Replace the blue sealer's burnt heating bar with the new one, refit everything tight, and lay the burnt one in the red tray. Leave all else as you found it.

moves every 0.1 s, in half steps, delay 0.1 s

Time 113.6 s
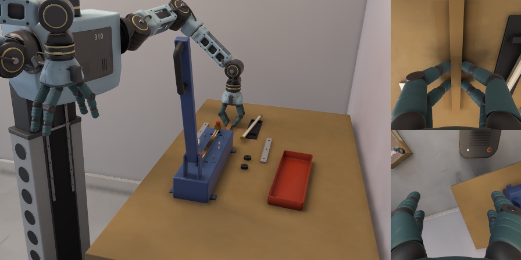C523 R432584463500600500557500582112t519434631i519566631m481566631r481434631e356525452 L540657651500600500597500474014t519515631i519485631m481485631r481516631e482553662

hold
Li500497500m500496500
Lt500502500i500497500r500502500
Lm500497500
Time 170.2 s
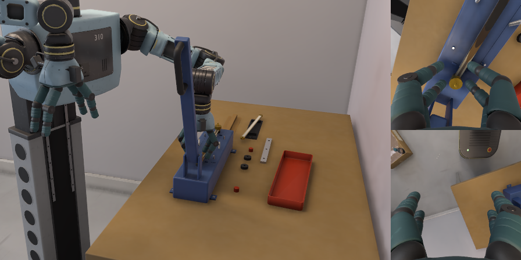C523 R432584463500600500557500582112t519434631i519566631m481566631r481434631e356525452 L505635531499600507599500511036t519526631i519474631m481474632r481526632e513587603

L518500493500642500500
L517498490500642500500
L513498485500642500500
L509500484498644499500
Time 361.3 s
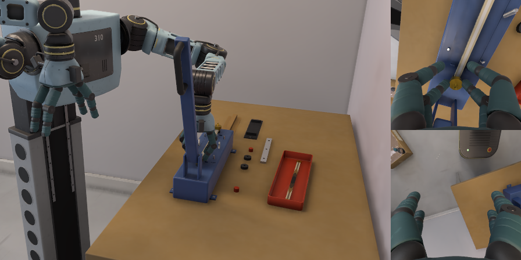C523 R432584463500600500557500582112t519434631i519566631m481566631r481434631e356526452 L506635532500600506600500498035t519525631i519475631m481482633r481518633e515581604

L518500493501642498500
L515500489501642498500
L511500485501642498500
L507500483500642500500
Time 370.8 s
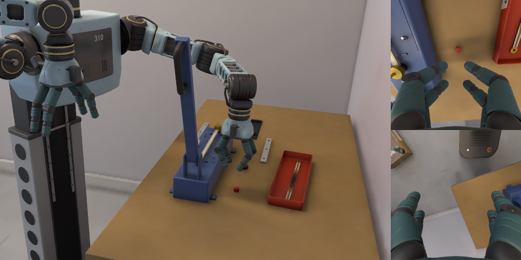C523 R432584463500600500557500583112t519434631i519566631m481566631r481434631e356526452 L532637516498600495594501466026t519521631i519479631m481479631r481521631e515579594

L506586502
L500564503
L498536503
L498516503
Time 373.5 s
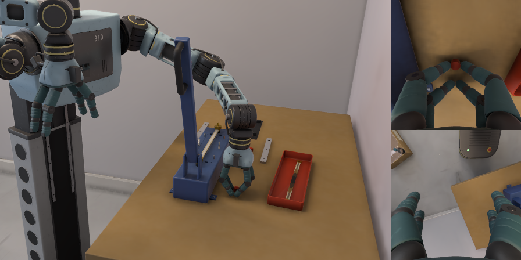C523 R432584463500600500557500582112t519434631i519566631m481566631r481434631e356526452 L533656516498600493597500474015t519515631i519484631m481491631r481507631e512587592

Lt500497499i500503499m500502499r500498499
Lt500494499i500508498m500506497r500493497
Lt500491497i500513495m500511494r500488494
Li500514495m500512494r500487494
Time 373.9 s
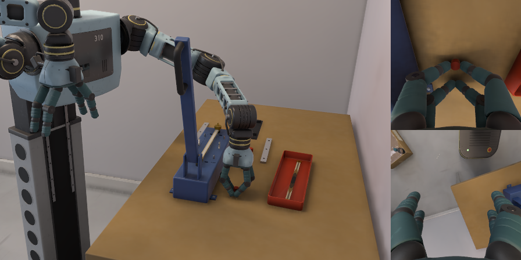C523 R432584463500600500557500582112t519434631i519566631m481566631r481434631e356526452 L533656516498600493597500474012t519513631i519485631m481493631r481505631e512587592

Lt500492497
Lr500488494
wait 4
L499496502
L499488502
L499474502
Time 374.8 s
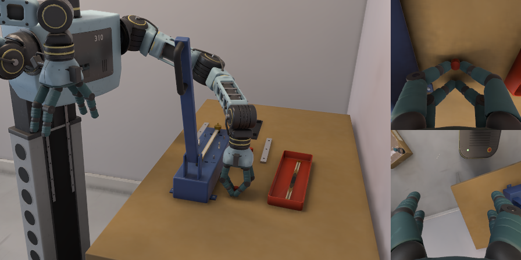C523 R432584463500600500557500582112t519434631i519566631m481566631r481434631e356526452 L533656516498600493597500474011t519512631i519486631m481493631r481505631e512587592

L499446502
L498420503
L492396504
L478384506e517452515
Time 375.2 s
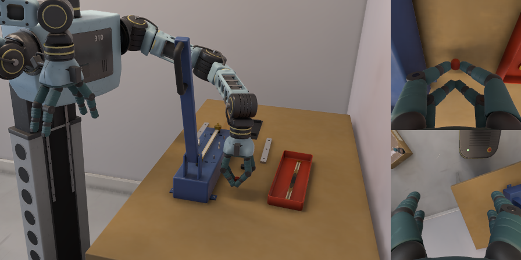C523 R432584463500600500557500582112t519434631i519566631m481566631r481434631e356526452 L533646516499600493597499474011t519512631i519486631m481493630r481505631e513584593

L456388513
L430402518
L405432525
L391460527
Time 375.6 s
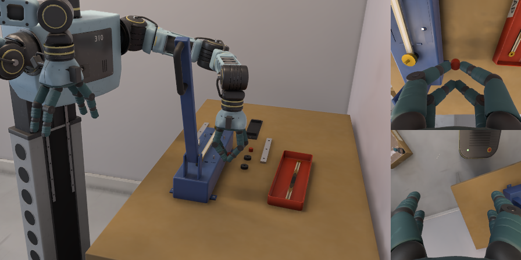C523 R432584463500600500557500582112t519434631i519566631m481566631r481434631e356526452 L525628518499600493597499474010t519512631i519486631m481493630r481505631e516577597

L394492526
L408512524
L437524516
L464524508
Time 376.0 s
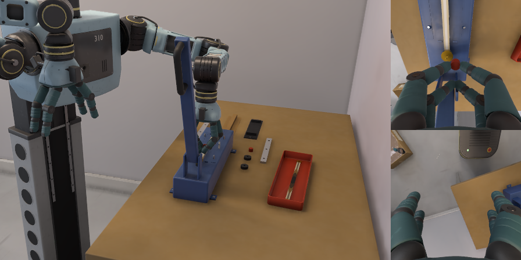C523 R432584463500600500557500582112t519434631i519566631m481566631r481434631e356526452 L507626522499600493597499474010t519512631i519486631m481493631r481505631e516577601

L486518505
L495508504
hold
hold
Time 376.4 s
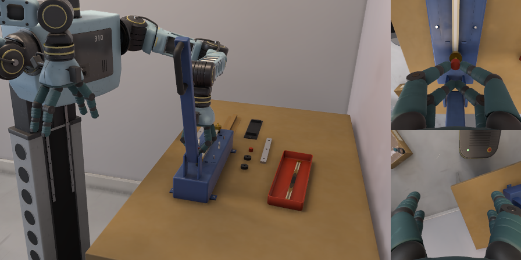C523 R432584463500600500557500582112t519434631i519566631m481566631r481434631e356526452 L505629522499600493597500474010t519512631i519486631m481493630r481505631e515579602

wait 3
L502500501
L502502501
L502506501
L499508502
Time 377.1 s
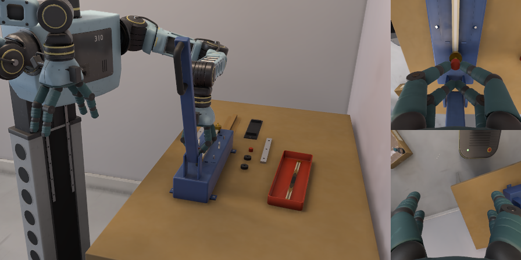C523 R432584463500600500557500582112t519434631i519566631m481566631r481434631e356526452 L505629522498600493597500474010t519512631i519486631m481493630r481505631e515579602

L499508502
L499508502
L499508502
L499510502
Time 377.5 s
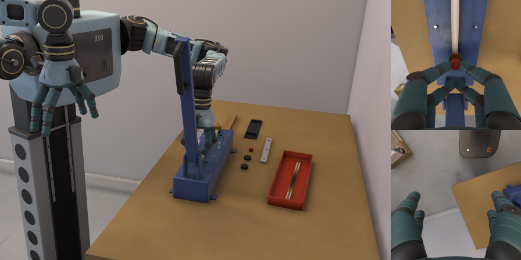C523 R432584463500600500557500582112t519434631i519566631m481566631r481434631e356526452 L505631522498600493597500474010t519512631i519486631m481493630r481505631e515579602

L499508502
hold
L499502502
hold
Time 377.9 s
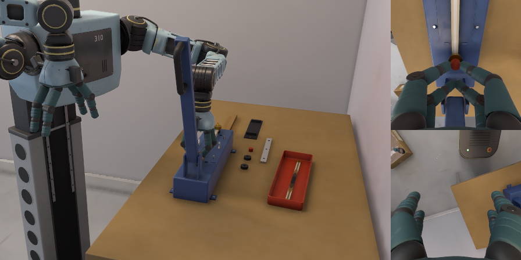C523 R432584463500600500557500582112t519434631i519566631m481566631r481434631e356526452 L505632522498600493597500474010t519512631i519486631m481493630r481505631e515580602

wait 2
L499502502t500490496i500516493m500514493r500485492
L499504502t500486493i500523489m500521488r500479487
L500506503t500485493i500524488m500522487r500478487
L500508503
L499508504
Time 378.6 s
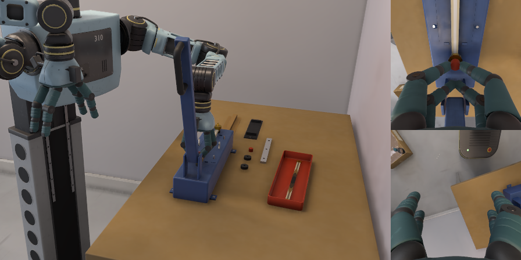C523 R432584463500600500557500582112t519434631i519566631m481566631r481434631e356526452 L505633522499600493597500474009t519512630i519486631m481494630r481504630e515580602

L498510503
hold
hold
L500508503
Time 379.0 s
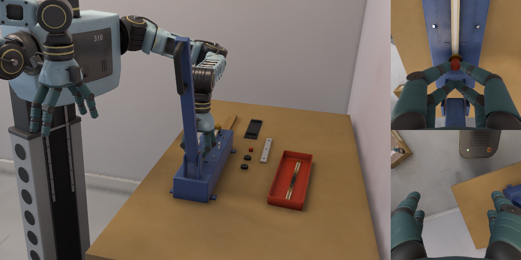C523 R432584462500600500557500582112t519434631i519566631m481566631r481434631e356526452 L505633522499600494597500474009t519512630i519487630m481494630r481504630e515580602

hold
hold
L500500503500500500500
hold
hold
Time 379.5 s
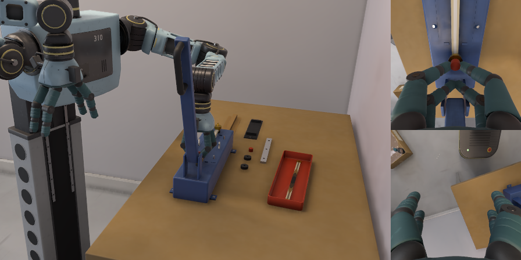C523 R432584462500600500557500582112t519434631i519566631m481566631r481434631e356526452 L505633522499600494597500474009t519512630i519487630m481494630r481504630e515580601

hold
L499500502
hold
Lm500521487r500479487
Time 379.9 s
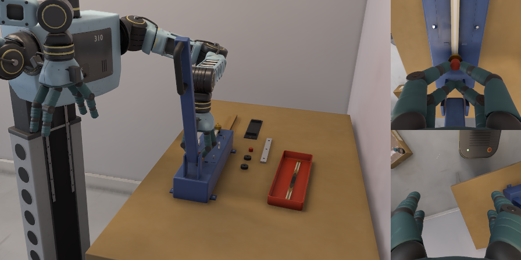C523 R432584463500600500557500582112t519434631i519566631m481566631r481434631e356526452 L505633522499600494597500474009t519512630i519486630m481494630r481504630e515580601

Lm500520487r500480487
L499500502
Lm500519488r500481487
Lm500519488
Lm500518488r500482488
Lr500483488
Lt500492497i500513495m500508495r500492494
Lt500499500i500501500m500496500r500504500
Lt500502500i500498500m500493501r500507501
Lt500504500i500496500m500491501r500509501
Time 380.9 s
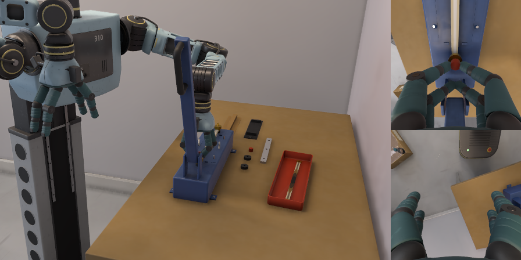C523 R432584463500600500557500582112t519434631i519566631m481566631r481434631e356526452 L505633522499600494597500474011t519512630i519486631m481493629r481505629e515580601

L499500502t500505500i500495500m500489501r500513501
Lt500506500i500495500m500492501r500510501
Lt500502500i500499500r500507501
Lm500498501r500503501
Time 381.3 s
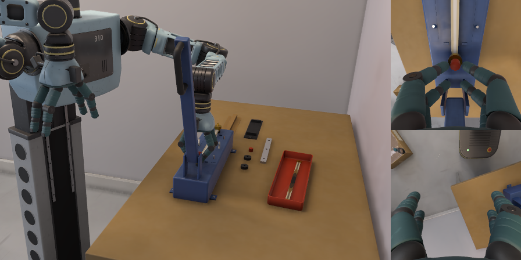C523 R432584463500600500557500582112t519434631i519566631m481566631r481434631e356526452 L505633522499600494597500474021t519518630i519481631m481482630r481517630e515580601

Lt500499501
Lt500500501
hold
Lm500501500r500499500
hold
L499498504
L499492504499500502500m500501500r500499500
L498482503
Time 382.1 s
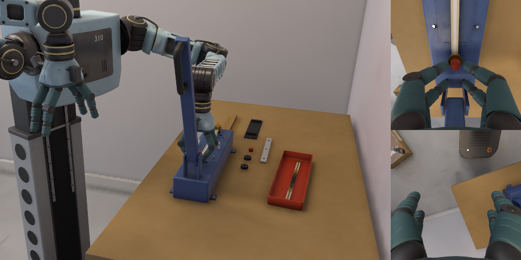C523 R432584463500600500557500582112t519434631i519566631m481566631r481434631e356526452 L505633522499600494597500474021t519519631i519481631m481480631r481520631e515580601

L498474503
L498474503
L499480502
hold
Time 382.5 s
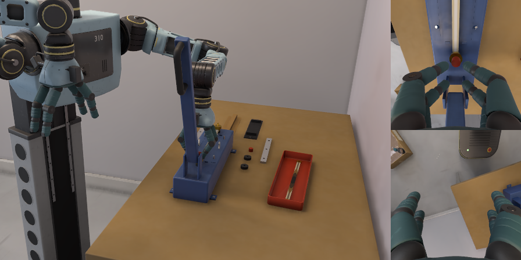C523 R432584463500600500557500582112t519434631i519566631m481566631r481434631e356526452 L505629522498600493597500474021t519519631i519481631m481481631r481519631e515579602

hold
hold
Lt500494499i500504500m500504500r500496500
hold
Lt500495500i500504500m500504500r500496500
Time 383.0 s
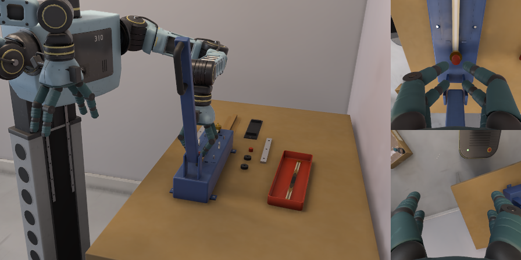C523 R432584463500600500557500582112t519434631i519566631m481566631r481434631e356526452 L505628522498600493597500474019t519517631i519482631m481482631r481518631e515579602

Lt500496500i500504500m500504500r500496500
Lt500496500i500504500m500504500r500496500
Lt500495500i500504500m500504500r500496500
Lt500496500i500504500m500504500r500496500
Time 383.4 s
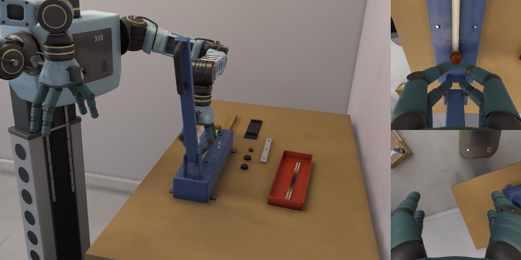C523 R432584463500600500557500582112t519434631i519566631m481566631r481434631e356526452 L505628522498600493597500474008t519511631i519487631m481487631r481513631e515579602

Lt500496500i500504500m500504500r500496500
Lt500496500i500504500m500504500r500496500
Li500504500m500504500r500496500
Li500504500m500504500r500496500
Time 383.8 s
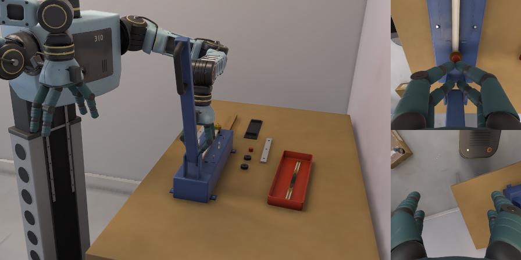C523 R432584463500600500557500582112t519434631i519566631m481566631r481434631e356526452 L505628522498600493597500474000t519506631i519491631m481491631r481509631e515579602

Lt500497498i500505498m500504498r500496498
Lt500496498i500506498m500505498r500495498
L498500503
L498504503t500496499i500505498
hold
L499506502
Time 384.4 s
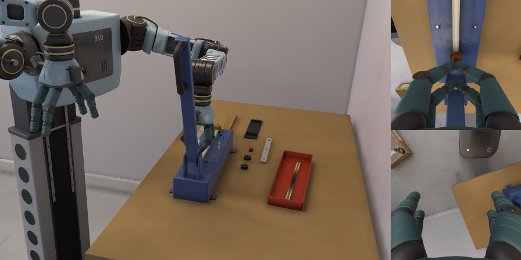C523 R432584463500600500557500582112t519434631i519566631m481566631r481434631e356526452 L505628522498600493597500474000t519505631i519492631m481494631r481507631e515579602

L500506503
L499508502
L499508502t500497498
L498510503t500495497i500508496m500508497r500493497
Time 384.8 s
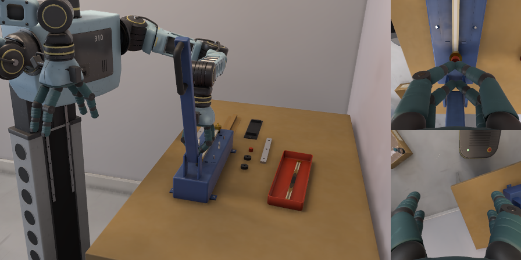C523 R432584463500600500557500582112t519434631i519566631m481566631r481434631e356526452 L505629522498600493597500474000t519505631i519492631m481494631r481507631e515579602

L498512503
L498514503
Lt500494498i500509497
L498516503
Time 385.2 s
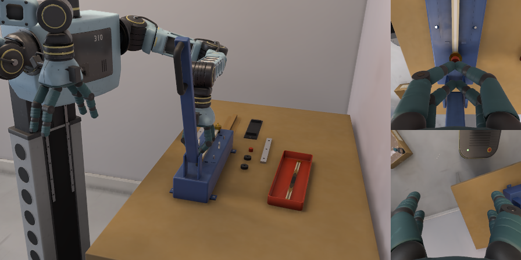C523 R432584463500600500557500582112t519434631i519566631m481566631r481434631e356526452 L505629522499600494597500474000t519505630i519492631m481494631r481506631e515579602

hold
L498518503
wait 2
L499504504t500495498i500507497m500505497r500494497
L501490508t500503500i500500499m500498499r500502499
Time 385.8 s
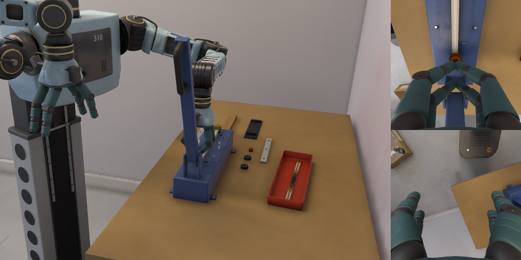C523 R432584463500600500557500582112t519434631i519566631m481566631r481434631e356526452 L505629522499600494597499474000t519505630i519492631m481494631r481506631e515579601

L514476525t500512501i500490500m500489500r500511500
L530462547t500515501i500487501m500485501r500514501
L553468576i500488501
L571480599t500506500i500493500m500493500
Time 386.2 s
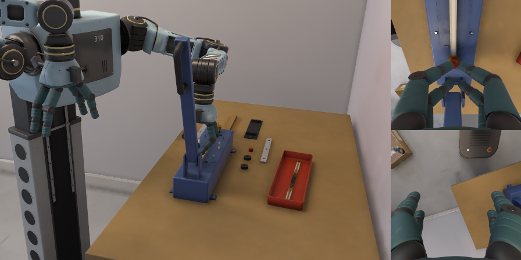C523 R432584462500600500557500583112t519434631i519566631m481566631r481434631e356526452 L507626526498600494597500474013t519515631i519486631m481486631r481514631e516578605

L583492613r500503500
L589498619
L589500619
L589500619
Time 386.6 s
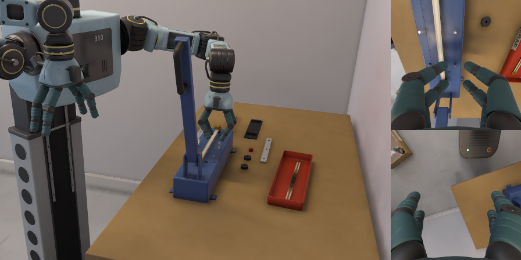C523 R432584463500600500557500582112t519434631i519566631m481566631r481434631e356526452 L521624544498600493597500474026t519521631i519479631m481479631r481521631e513574624

L589498619
L589500619501500498500
L584510616
L581526609
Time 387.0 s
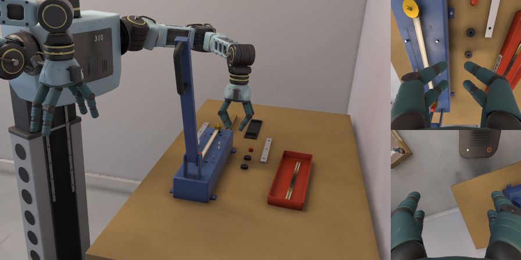C523 R432584463500600500557500582112t519434631i519566631m481566631r481434631e356526452 L537624565497600493597501474026t519521631i519479631m481479631r481521631e506570639

L569556595
L556582576
L535606550
L518614526
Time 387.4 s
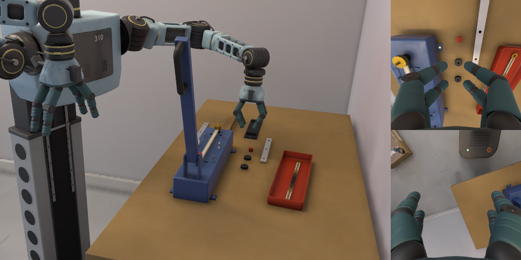C523 R432584463500600500557500582112t519434631i519566631m481566631r481434631e356526452 L550632582497600493597501474026t519521631i519479631m481479631r481521631e502569645

L505598511
L499572502
L497540498
L497518498
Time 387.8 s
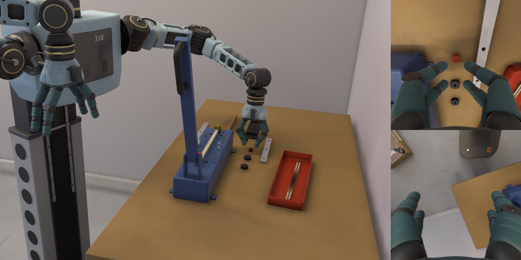C523 R432584463500600500557500582112t519434631i519566631m481566631r481434631e356526452 L552650586497600493597501474026t519521631i519479631m481479631r481521631e503573643

hold
hold
hold
hold
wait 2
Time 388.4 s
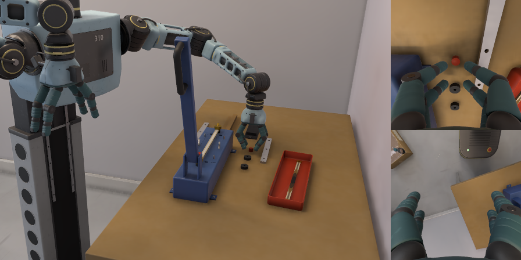C523 R432584463500600500557500582112t519434631i519566631m481566631r481434631e356526452 L552652586498600493597500474026t519521631i519479631m481479631r481521631e503574643

L497498498
hold
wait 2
L499508502
L499516502e504498495
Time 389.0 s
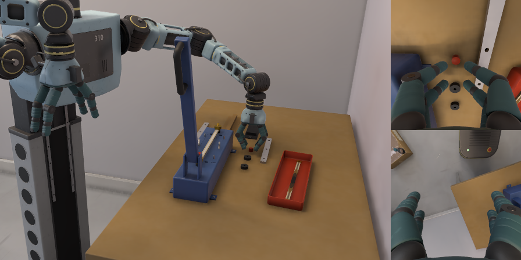C523 R432584463500600500557500582112t519434631i519566631m481566631r481434631e356526452 L552652585498600493597500474026t519521631i519479631m481479631r481521631e503574643

L499522502
L497522500
hold
hold
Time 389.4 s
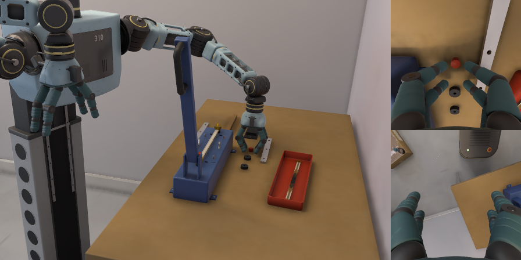C523 R432584463500600500557500582112t519434631i519566631m481566631r481434631e356526452 L552655586498600493597500474026t519521631i519479631m481479631r481521631e504574642

L499500502
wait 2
Lt500494500i500505500m500504500r500495500
hold
Lt500494500i500505500m500504500r500495500
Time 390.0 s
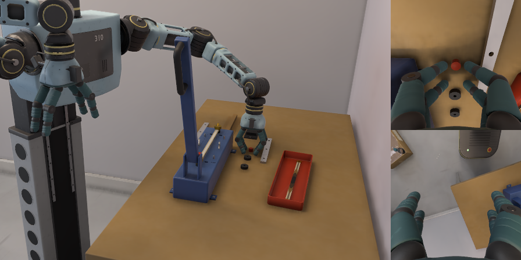C523 R432584463500600500557500582112t519434631i519566631m481566631r481434631e356526452 L552656586498600493597500474024t519520631i519480631m481480631r481520631e504574641

Lt500494500i500505500m500504500r500495500
Lt500494500i500505500m500504500r500495500
Lt500499500i500501500m500504500r500495500
Li500500499m500504500r500495500
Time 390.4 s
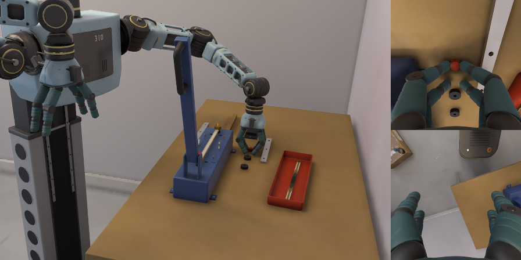C523 R432584463500600500557500582112t519434631i519566631m481566631r481434631e356526452 L552656586498600493597500474013t519513632i519484632m481485631r481514631e504574641

Lm500504500r500495500
Lm500504500r500495500
Lm500504500r500495500
Lm500504500r500496500
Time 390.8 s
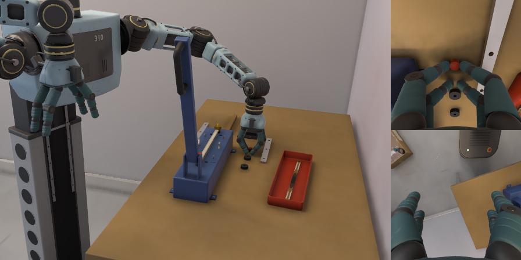C523 R432584463500600500557500582112t519434631i519566631m481566631r481434631e356526452 L552656586498600493597500474014t519513632i519483631m481489631r481508631e504574641

Lm500504500
Lt500498499
Lt500495498i500506498m500505498r500494497
Lt500492497i500511496m500509495r500489494
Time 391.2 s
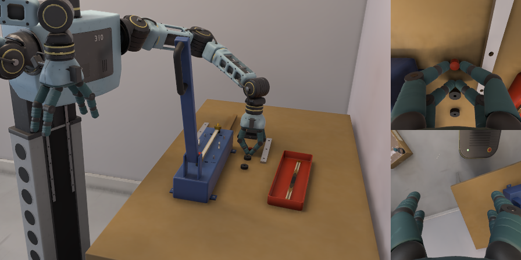C523 R432584463500600500557500582112t519434631i519566631m481566631r481434631e356526452 L552656586498600493597500474014t519513631i519483631m481492631r481506632e504574641

Lt500491497i500514495m500512494r500486493
Lt500492497
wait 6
L497488500
L497472500
L497444500
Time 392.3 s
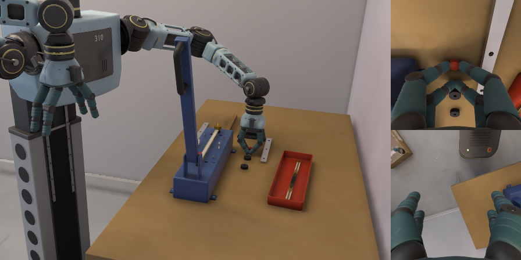C523 R432584463500600500557500582112t519434631i519566631m481566631r481434631e356526452 L552656586498600493597500474011t519511631i519484631m481493631r481504631e504574642

L497418500
L490394500
L476382499
L450388501
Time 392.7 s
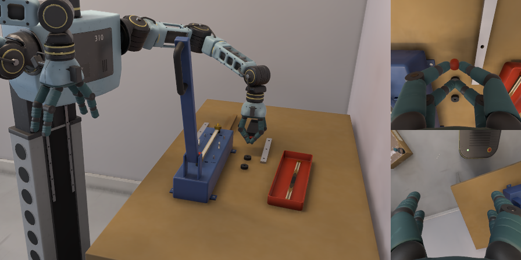C523 R432584463500600500557500582112t519434631i519566631m481566631r481434631e356526452 L552644586498600493597500474011t519511631i519484631m481493631r481504631e502570644

L423404503
L398434504
L383462504
L386492503
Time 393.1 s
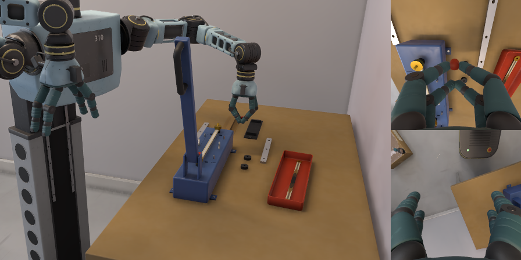C523 R432584463500600500557500582112t519434631i519566631m481566631r481434631e356526452 L541626586499600493597499474011t519511631i519484631m481493631r481504631e496564652

L402512502
L433524503
L462526502
L484518501
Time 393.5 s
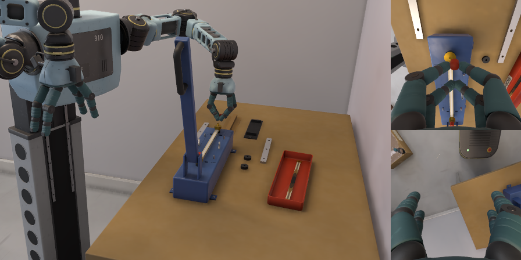C523 R432584463500600500557500582112t519434631i519566631m481566631r481434631e356526452 L523627586499600493597499474011t519511631i519484631m481493631r481504631e490560657

hold
hold
hold
hold
L500498500
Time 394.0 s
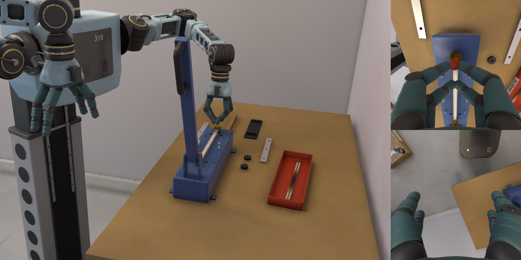C523 R432584463500600500557500582112t519434631i519566631m481566631r481434631e356526452 L522629586498600493597500474011t519511631i519484631m481493631r481504631e489560657

L503500500
L503504500
L500508500
L497510500
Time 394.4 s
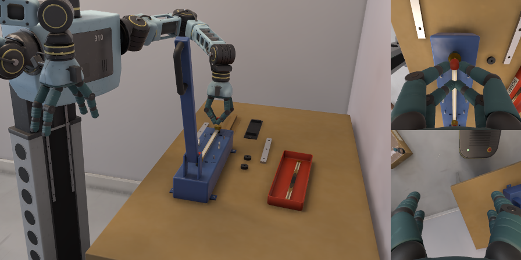C523 R432584463500600500557500582112t519434631i519566631m481566631r481434631e356526452 L522629586498600493597500474011t519511631i519484631m481493631r481504631e490560657

L497510500
L497510500
L499510502
L499508502
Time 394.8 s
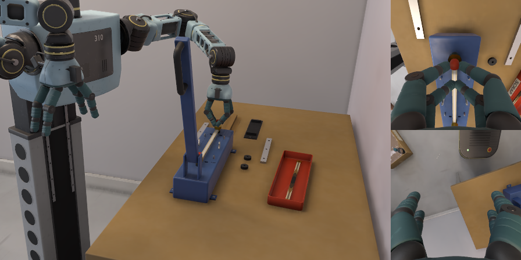C523 R432584463500600500557500582112t519434631i519566631m481566631r481434631e356526452 L522631586498600493597500474011t519511631i519484631m481493631r481504631e490561657

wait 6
L499500502
hold
hold
L499502502t500489495i500520491m500517490r500482489
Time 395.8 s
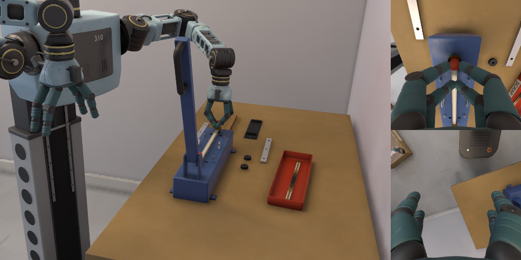C523 R432584463500600500557500582112t519434631i519566631m481566631r481434631e356526452 L522632586498600493597500474011t519511631i519484631m481493631r481504631e490561657

L499504502t500486494i500524489m500521488r500478487
L499506502i500524488m500522487r500478486
L499508502
L499510502
L499510502
hold
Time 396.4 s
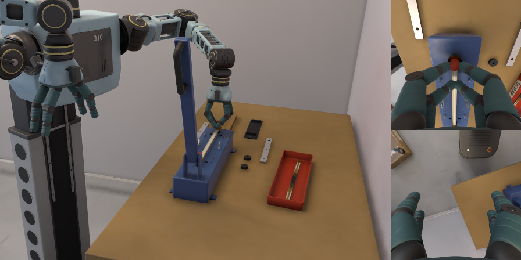C523 R432584463500600500557500582112t519434631i519566631m481566631r481434631e356526452 L522633586498600494597500474009t519511631i519485630m481494630r481504630e490561657

hold
L500508503
hold
hold
